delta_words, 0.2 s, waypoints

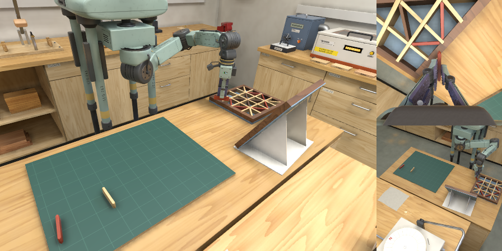R 183 463 994, -1 100 0, -15 0 -99, 7. Base. Camera 548, 2 55 84, 100 -4 0

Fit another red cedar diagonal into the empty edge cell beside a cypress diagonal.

R right 35 away 46 ccw 1 close 7 B500500500
